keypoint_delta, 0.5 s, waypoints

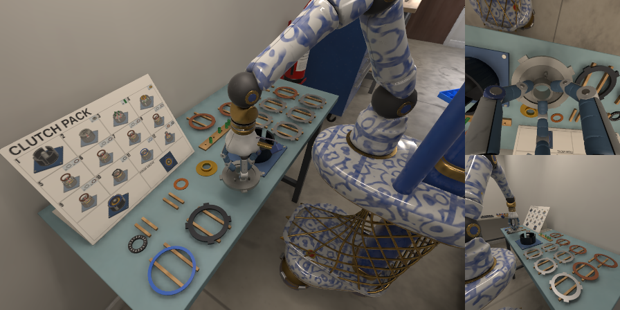R 23 509 470, -1 100 0, -81 -1 -58, 32, tips 0 -25 146, 20 12 145, -20 12 145. Base. Camera 604, 0 69 72, 100 0 0

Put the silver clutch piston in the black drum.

R530469594495500480508501522t500510496i486492494m514491494
